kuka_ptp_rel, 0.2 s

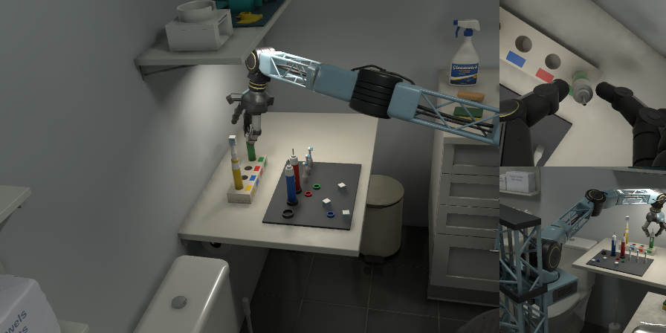R joints -22 73 -68 46 76 80 18, 1023 68 968, 19 17 -97, 77 -64 4, 33, tips 0 -29 176, 30 110 168, 0 27 178, -30 110 168. Torso joints 470. Base. Camera 35 1268 1800, 55 -65 -52, -81 -58 -12

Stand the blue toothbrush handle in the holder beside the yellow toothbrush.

GRIP(33.4)
SET_index({index_x 0.0, index_y 8.5, index_z -6.7})
SET_ring({ring_x 0.0, ring_y 8.5, ring_z -6.7})
